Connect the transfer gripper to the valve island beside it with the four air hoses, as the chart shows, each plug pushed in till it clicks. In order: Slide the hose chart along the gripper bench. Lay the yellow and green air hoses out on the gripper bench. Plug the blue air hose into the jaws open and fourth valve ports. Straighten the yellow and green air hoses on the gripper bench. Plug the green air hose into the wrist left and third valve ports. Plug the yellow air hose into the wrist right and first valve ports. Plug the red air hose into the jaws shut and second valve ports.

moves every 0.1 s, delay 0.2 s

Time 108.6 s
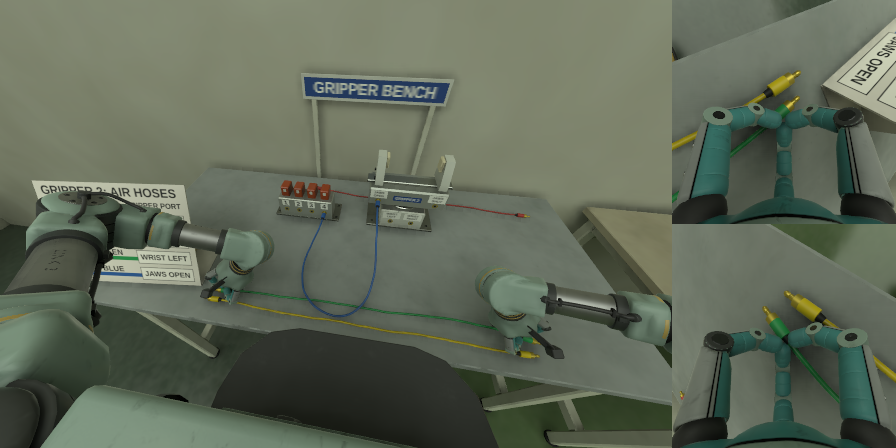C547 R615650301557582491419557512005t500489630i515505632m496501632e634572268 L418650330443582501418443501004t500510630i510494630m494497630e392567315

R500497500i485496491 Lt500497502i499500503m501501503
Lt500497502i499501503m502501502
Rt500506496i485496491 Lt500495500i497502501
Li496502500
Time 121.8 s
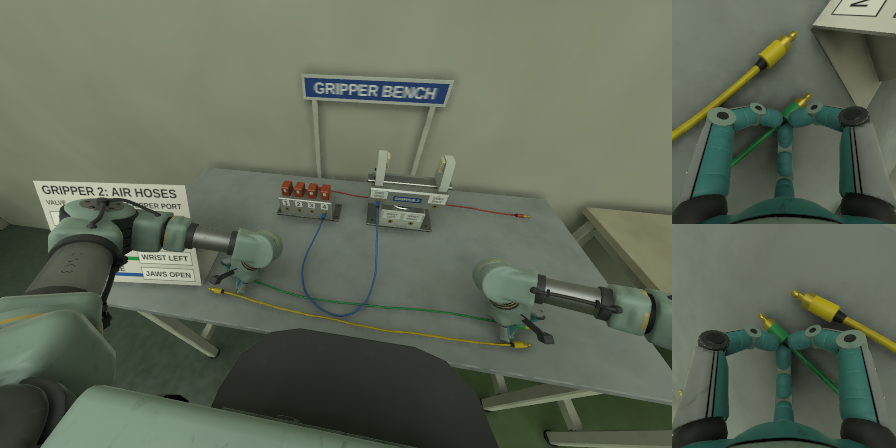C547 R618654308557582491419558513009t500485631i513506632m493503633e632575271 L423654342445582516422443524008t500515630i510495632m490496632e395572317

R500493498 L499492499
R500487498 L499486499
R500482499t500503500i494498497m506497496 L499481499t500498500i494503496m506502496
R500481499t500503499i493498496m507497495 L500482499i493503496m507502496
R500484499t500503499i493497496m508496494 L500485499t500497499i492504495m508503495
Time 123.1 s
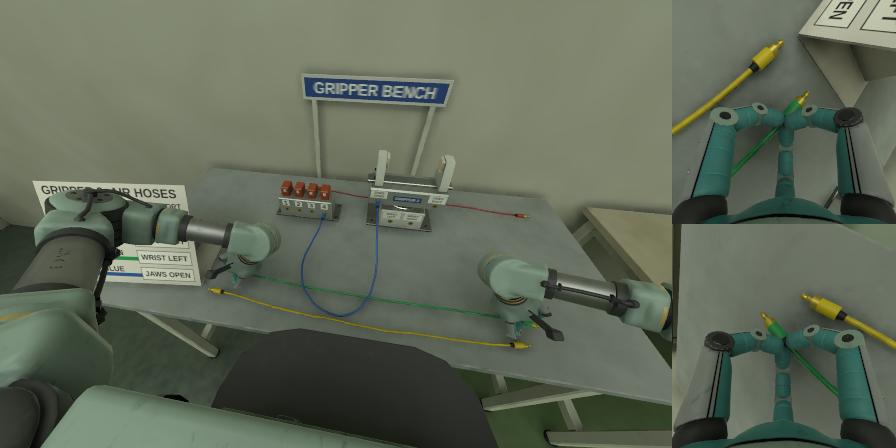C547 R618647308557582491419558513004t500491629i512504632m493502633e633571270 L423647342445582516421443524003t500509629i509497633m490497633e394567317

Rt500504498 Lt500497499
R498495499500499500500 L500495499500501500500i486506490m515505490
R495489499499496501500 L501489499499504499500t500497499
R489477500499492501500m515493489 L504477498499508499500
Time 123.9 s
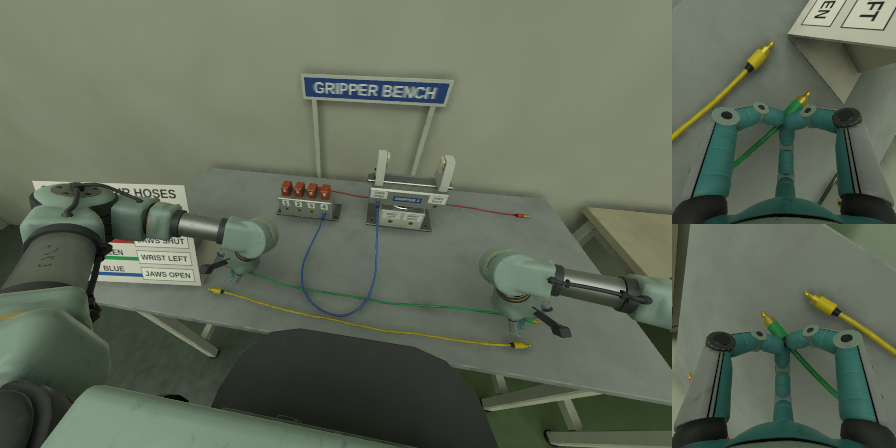C547 R614640308556583496418556504003t500491630i512504633m493502634e634568271 L425640341448583520423444532002t500508629i509498634m490498634e393564316

R463456517496476505500 L520457506495521497500t500498500
R460464524496476504500 L524465511495521497500
R457471530497476504500m516494488 L526471516495521497500
R456476534497476504500e479496532 L528475518496522497500
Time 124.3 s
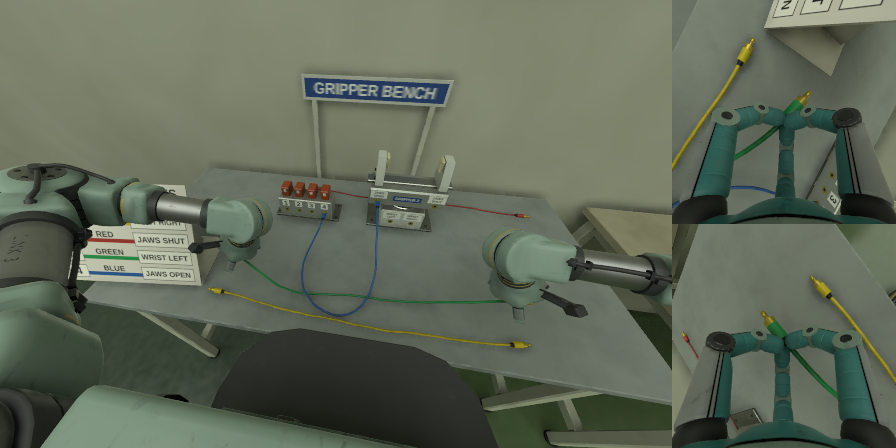C547 R603625313551586506417552481003t500491630i512504633m493501634e633559274 L431625343456586527431449551002t500508629i509498634m490498634e390555316

R455477535497476505500e477501531 L528477520496522497500
R455478535496476505500t500506497 L529478519496522497500
R455478535497476505500i486495490 L529477519496522497500
R455478535497476505500m516493487 L529477519496522497500
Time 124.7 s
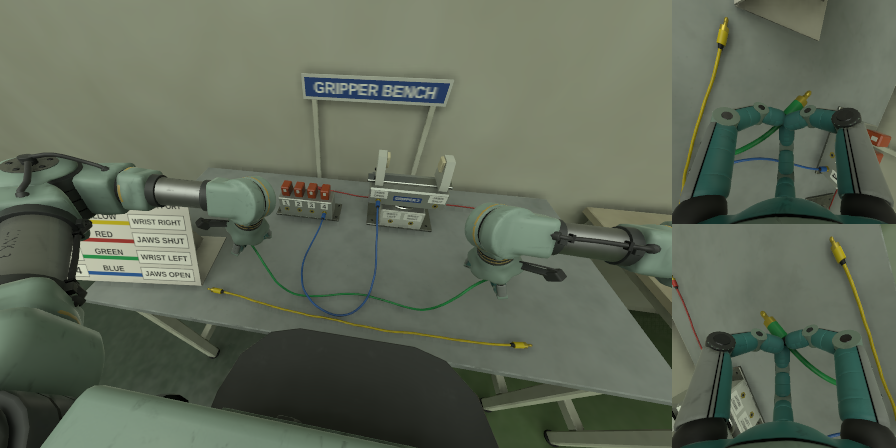C547 R589617323545588516423547457003t500491630i512504633m493501634e627556283 L440617349466589532444454569002t500508629i509498634m490498634e392552316

R455478536497476505500 L529478520496522497500
R456478536497476505500 L528478520496522497500
R456478536497476505500 L528478520496522497500
R456478535497476505500e472510524 L528478520496522497500
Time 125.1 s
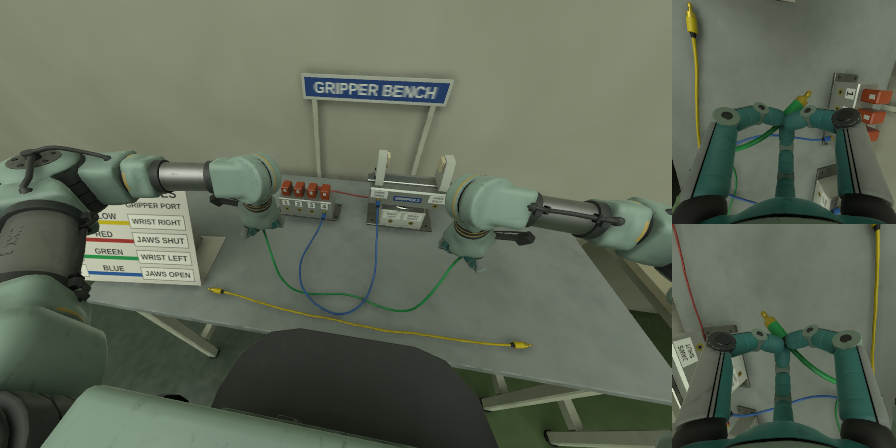C547 R575610335535591523435541436003t500491631i512504633m493502635e620556292 L449610356477591534461459583002t500508629i509498634m490498634e394551318

R456478535497475504500 L529477520496522497500e515505510
R456478535498475504500 L529477520496522497500
R456479536498476505500 L529478520496522497500
R458483535498477505500 L527483520496521497500
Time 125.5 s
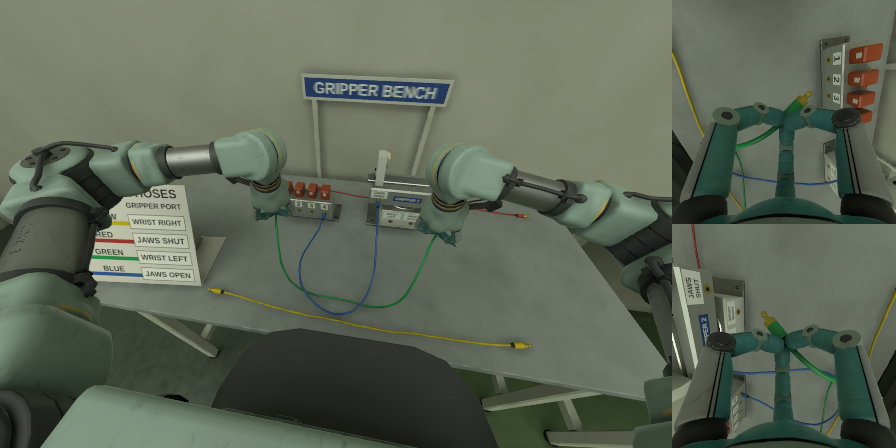C547 R560604347523593527452535419003t500491631i512504633m493502635e611558300 L459604363488593534481464592002t500508629i509498634m490498634e398551321

R463491533500479504500 L525491520498519497500
R472508529503483502500 L520507519502515497500
R482529524507487500500e478553502 L515527517506511498500
R492546520510491499500 L509544517510508498500
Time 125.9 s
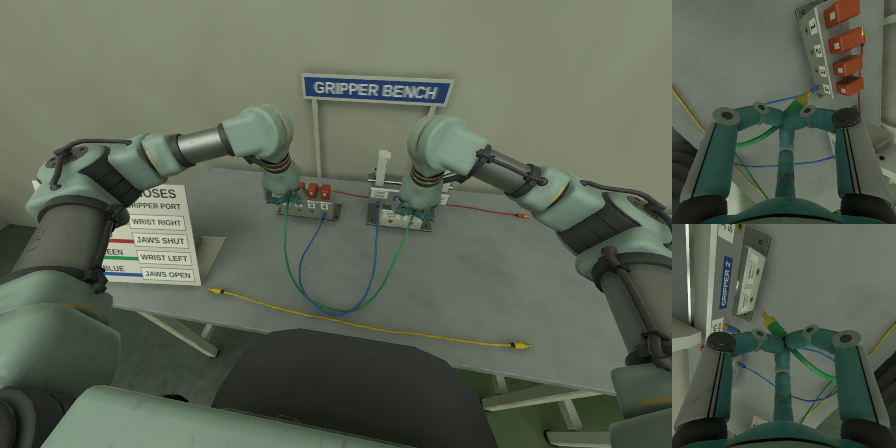C547 R546599358512595529473531409003t500491631i512504633m493502635e600560307 L467599370499595532502468595002t500508629i509498634m490498634e403552324

R499559517512494498500 L506557516512505498500t500498499i487505491m513504491
R502565516513496498500 L505563516513504498500t500497499i486505490m514504490
R504568516514497498500 L504566516514503498500t500496498i485506489m515505489
R504567516514497498500 L503565516514503498500i485506488m516505488
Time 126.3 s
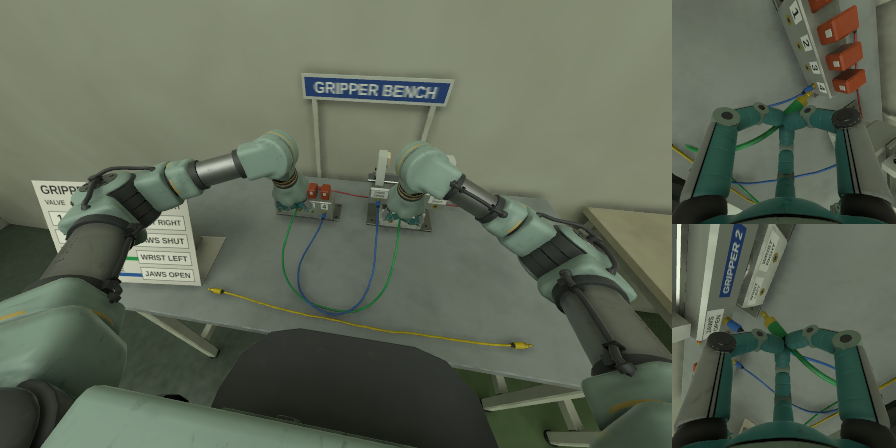C547 R543614366509592539482540410003t500491631i512504633m493502635e594578306 L471613376504591540509460591002t500508629i509498634m490498634e405564323

R504565515514497498500 L503563515514503498500
R503557513513497498500 L502555513512502498500
R502545509511498498500 L502543509510502498500
R502529505 L501528506
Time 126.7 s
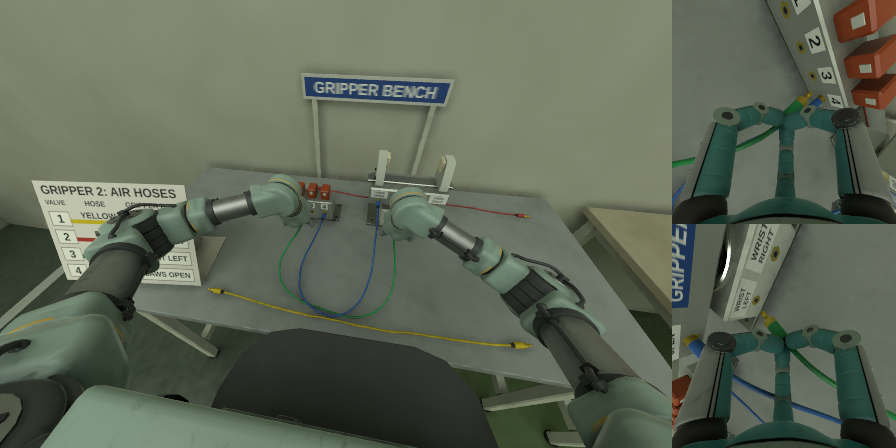C547 R544635372509585552486552416003t500491631i512504633m493502635e592597298 L472634382507585553511447584002t500508629i509498634m490498634e405581319

R502514502 L501515502504501499500
R501505500502499500500 Lt500497499i486505490m514505490
Lt500498500i488504492m513504492
hold
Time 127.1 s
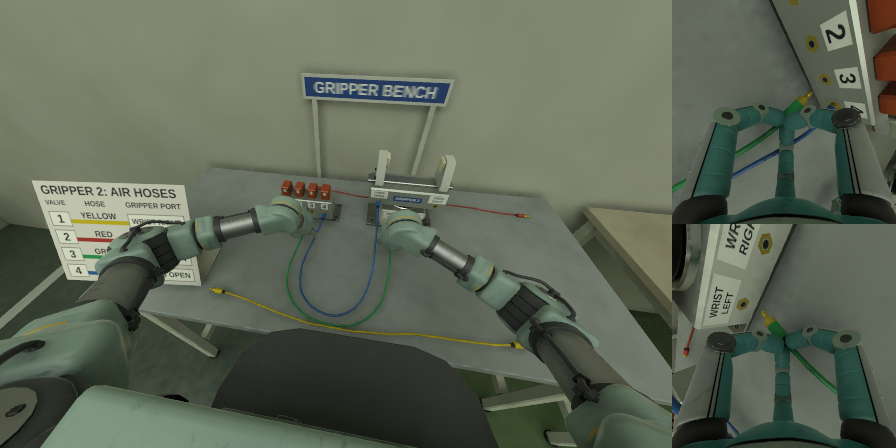C547 R545645374510581558488559420003t500491631i512504633m493502635e591604294 L472643384509581558512441580002t500508629i509498634m490498634e405589316

Lt500498499
Li487505491m513504491
L500498500
R500498502502499500500 L501498503t500497499
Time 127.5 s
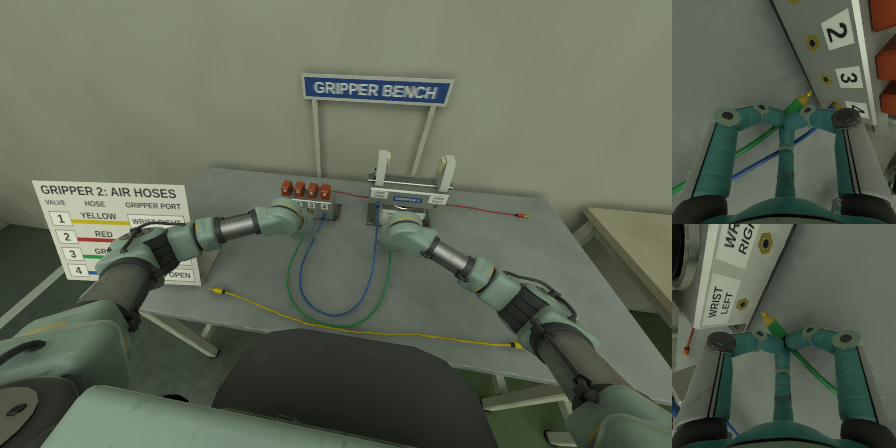C547 R545645375509581559488559420003t500491631i512504633m493502635e592604293 L472644384509580559512440579002t500508630i509498634m491498635e405590315

R501498505505496500500 L502498507
R501498510507494499500 L504498512
R501498512509492499500 L505498515501500500500
R501497512507494499500 L505498515
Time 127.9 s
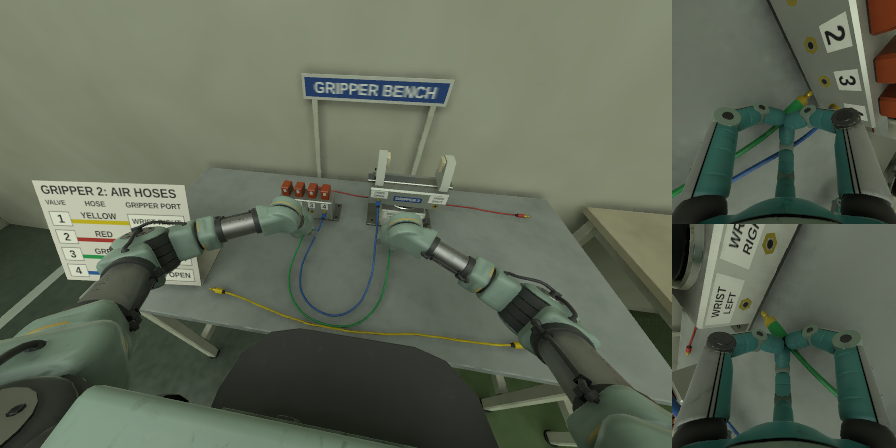C547 R545645376508579561490561422003t500491631i512504633m493502635e592604293 L472644386509580559512441580002t500508630i509498635m491498635e406590316

R501497511505495499500 L504499512
R501498509 L502499509
R501498508 L501499508
R501498507501500500500 L502498508
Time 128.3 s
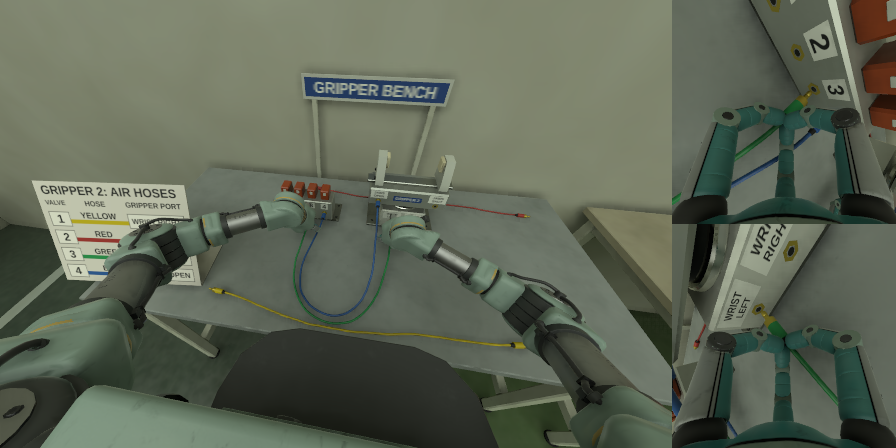C547 R545645380505574567496567426003t500491631i512504633m493502635e594604292 L474644391509580559512440579002t500508630i509498635m491498635e409589318

R502498508 L502498508
R502498507 L502498507
R502498507 L501498507t500497498i486506489m515505489
L501498507t500496497i485507488m516506488
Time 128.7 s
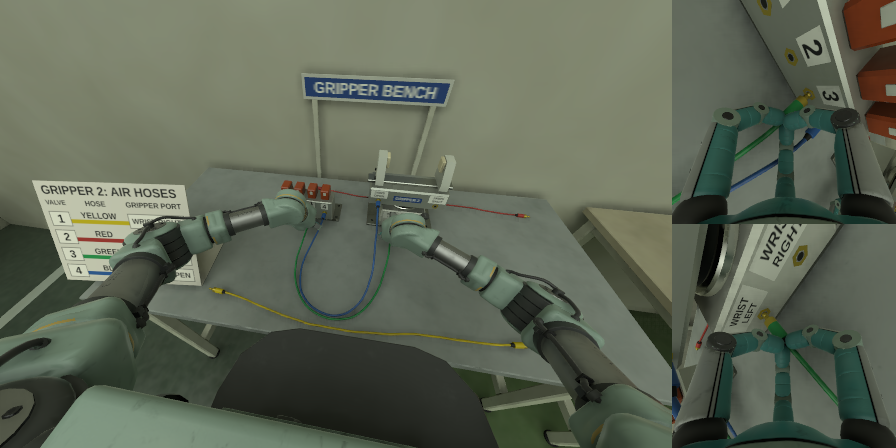C547 R545645383504574567496567426003t500491631i512504633m493502635e593603294 L474644393509580559512440579002t500508630i509497635m491498635e411589319

R502499505 Lt500495497i484507487m517507487
Ri485494490
hold
hold
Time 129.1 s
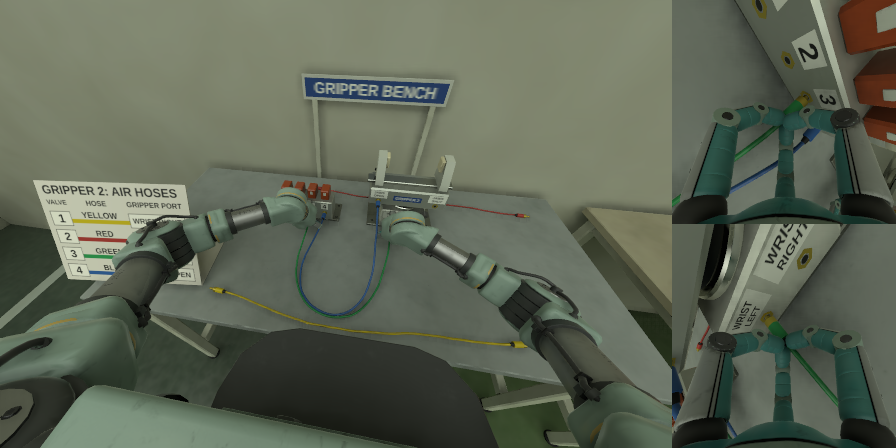C547 R545645384504574567496567426003t500491631i512504633m493502635e592602295 L474644395509580559512440579001t500507630i509497635m491498635e412589320

hold
R502498503 L500498504
R502498505 L501497506
R503498508 L501497509
R504497511 L502497512m517507487
R504497513 L502497514
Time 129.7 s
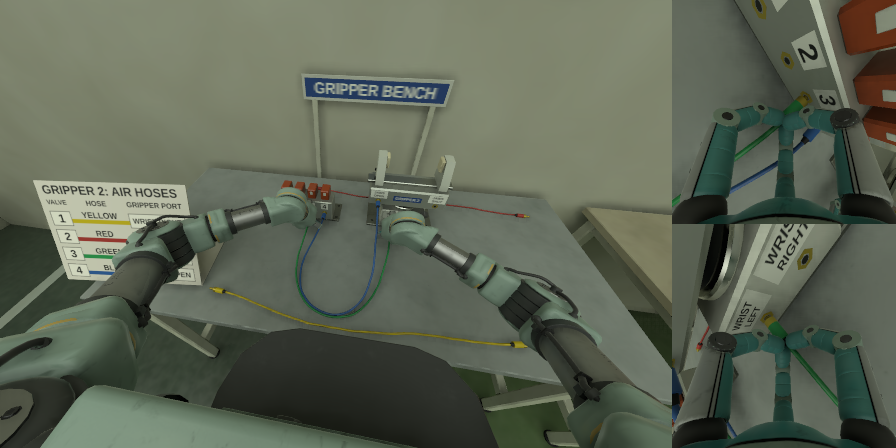C547 R545645385504574567496567426003t500492631i512505633m493502635e592602295 L474644395509580559512440579001t500507630i509497635m491497635e412589320

R504497515t500505497 L502497516
hold
R504498511
R502498503 L500498505
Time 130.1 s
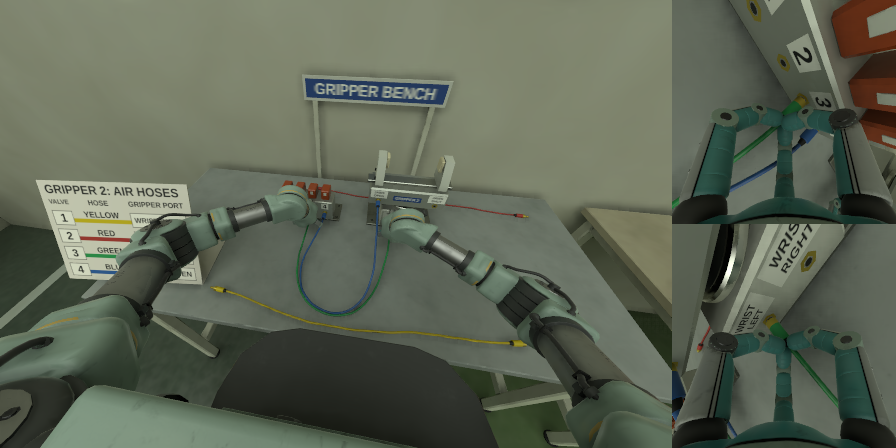C546 R545645388504574567496567426003t500493630i511506633m493504635e591602298 L475643399509580559512440579001t500506629i509495634m491496635e414589323

R501499498 L500499500
R501499495 L499499496
R500499492 L499499493
R500499492 L499499493
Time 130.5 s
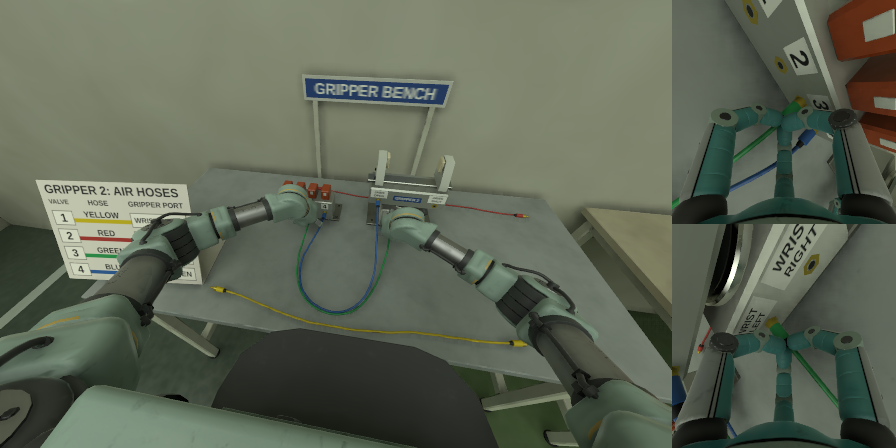C546 R546645388504574567497567426003t500493630i511506633m493504635e591601298 L475644398509580559512440579001t500505629i509495634m491496635e414589322

hold
Lt500497498i485507489m515506489
Rm517493486 Lt500498499i487505491m513505491
Lt500497498i486506489m515505489
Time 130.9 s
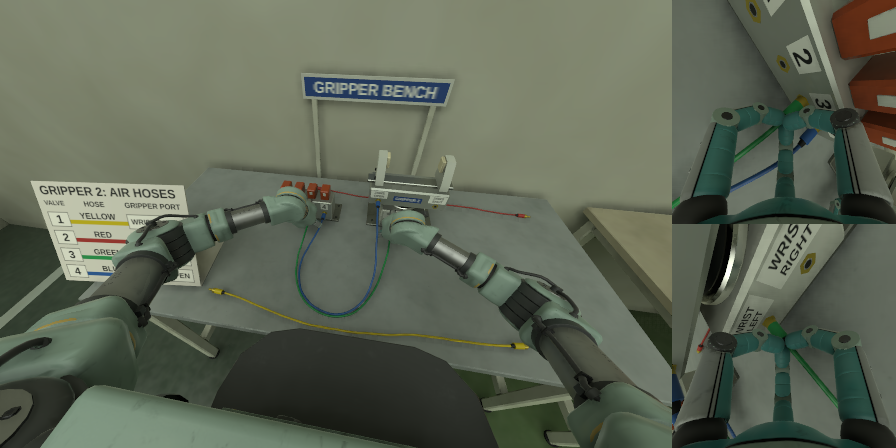C547 R545645384505574568496568426002t500491631i511504634m493502635e592602294 L474644395509580559512440579001t500507630i509497635m491498635e412589319

Rt500507496m517493486 Lt500495497i484506488m516505488
R500498498 Li484506488
Lm516505488
Ri485494489
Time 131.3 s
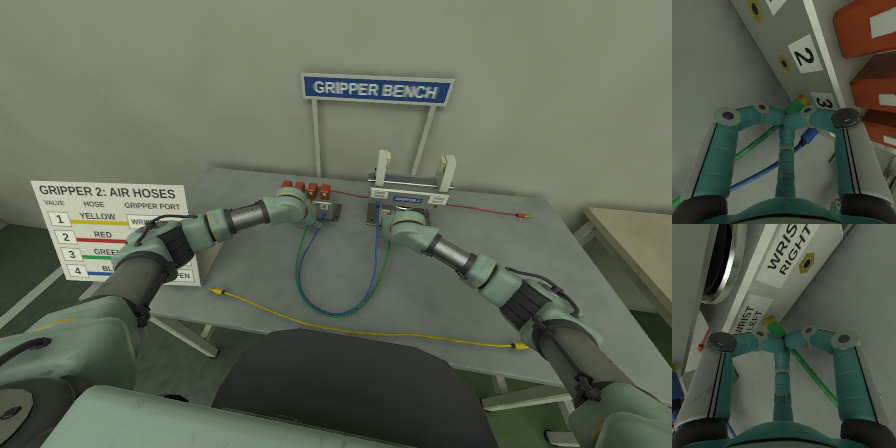C547 R545645384505573568496568427002t500491631i511503634m493501635e592602294 L474644395509580559512440579002t500508630i509498635m491499635e411589319

hold
R500498498
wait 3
Lm516505488
Rt500502497i490497492m510497490 Lt500499498i490502491m510502491
Rt500495500i499502496m499503495 Lt500505501i500497496m500497496
Rt500491501i504505498m492507497 Lt500509502i506493497m494493497
Ri505506499m491508498 L500498497t500509503i508492499m493492499
Ri506506501m492507501 Li508492500m493493500
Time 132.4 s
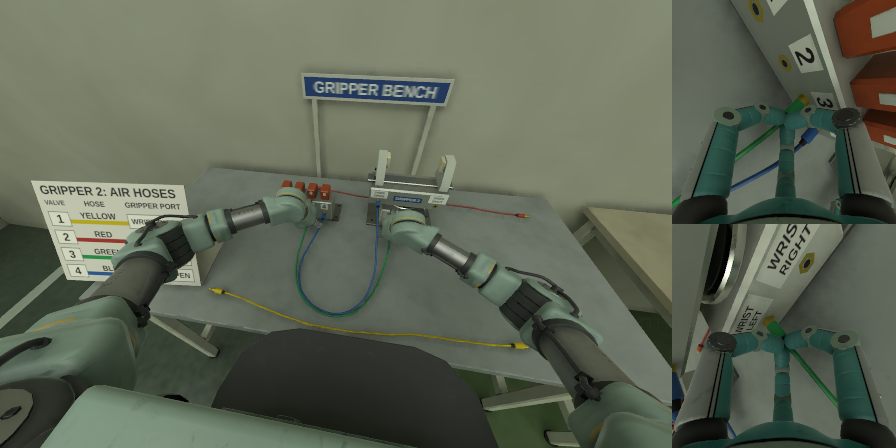C547 R545645384505574567496568426003t500490631i511503633m492502634e592602294 L474644395509580559512440579003t500509630i509498634m490499634e411589319

Ri503503501m496503501 Li504497501m497497501
Ri501501500
hold
L501498500i499501500
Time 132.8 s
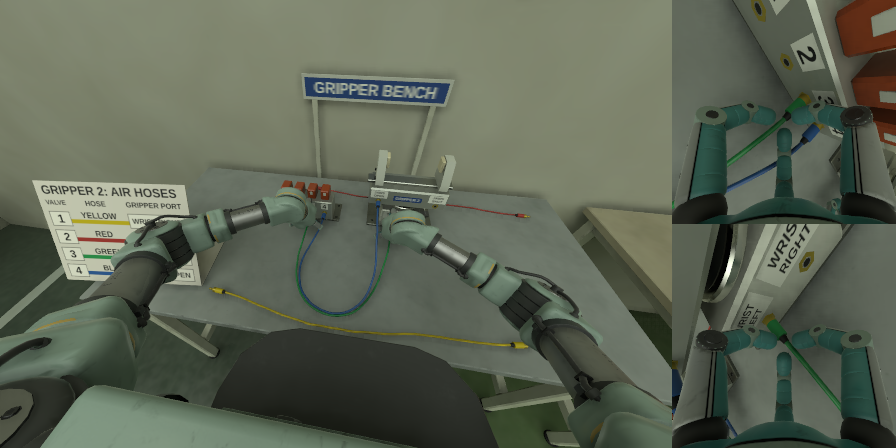C547 R545645385505574568496568426020t500483632i516510632m484509632e592602295 L474644395509580559512440579021t500518633i516490632m484491632e411589319

R500496498i500499500 L501495499
R500491497 L501490498
R501484496499501500500t500496500i503501500m497501500 L500483497t500503500i503499500m497498500
R500474494497501501500 L499474494499500500500
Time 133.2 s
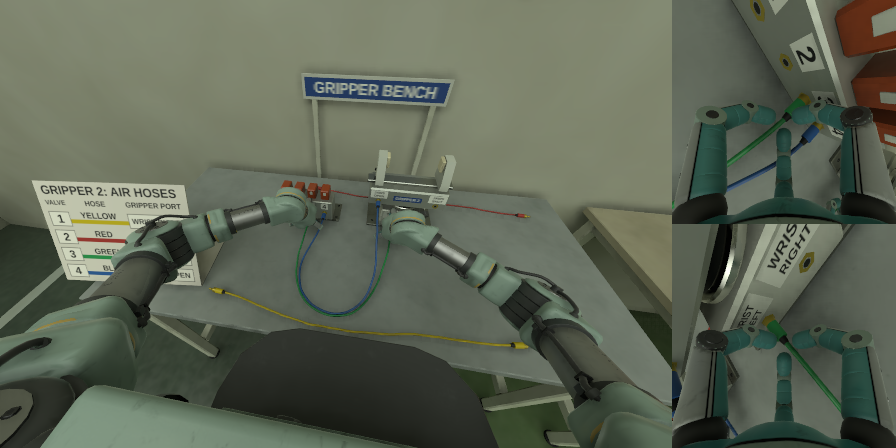C547 R545645385505574567496568426021t500482632i516510632m484509633e592602295 L474644395509580559512440579021t500518633i516491633m484491633e412589319

R499466491493501501500 L499466491496500501500
R499459490487502502500 L498460489493500501500i501499500
R498455489482502502500 L499456489490500502500
R498453490478503503500 L499454489489500502500
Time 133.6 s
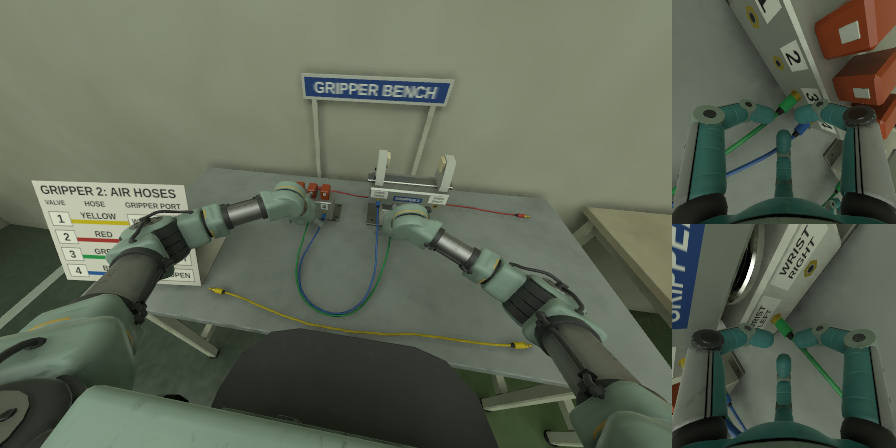C547 R545638383505575565495566425026t500479632i518510632m482510633e593599296 L474637394509581558512441580026t500521633i518490633m482489633e410585320

R498452490476503503500 L499453489487500502500
R498451490475503503500 L499453489487500502500
R498450490474503504500 L499453488487500502500
R499451489474503504500 L499454488487500503500
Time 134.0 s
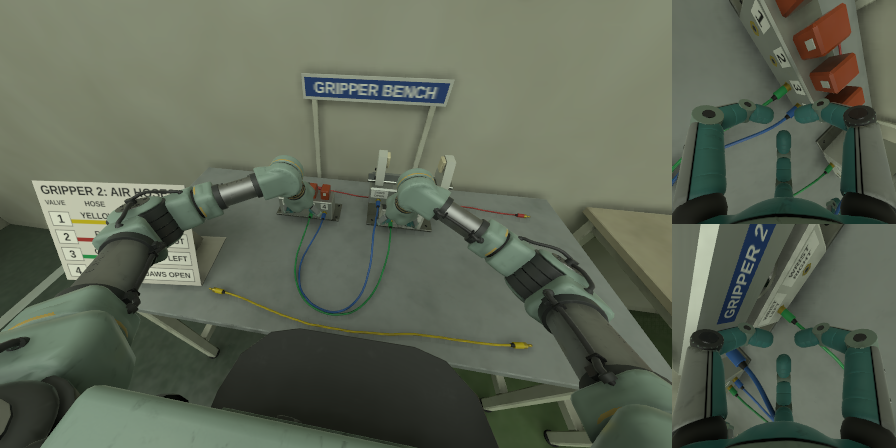C547 R545625380504588548491548413027t500478632i519511632m481510633e592588303 L474624390508587549513450586027t500521633i518489633m481489633e410575323

R500454488475504503500 L498456487487499503500
R503461483479506502500 L495463485489496503500
R508471477485510501500 L491473481492492503500
R515487468492515498500 L485488475497486503500
